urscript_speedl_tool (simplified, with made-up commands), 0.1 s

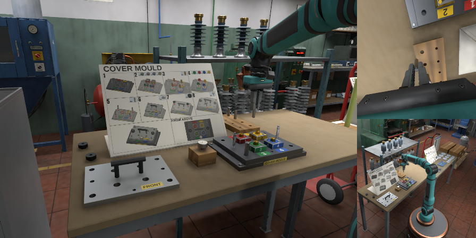R 314 215 880, 0 100 0, -93 0 -37, 11. Base. Camera 315, 0 30 95, 100 -1 0

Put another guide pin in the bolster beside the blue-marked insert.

speedl(in_tool([0.220, -0.010, -0.025, 0.07, 0.01, -0.47]), a=5)
rq_move(255)
set_base([0.000, 0.000, 0.00])
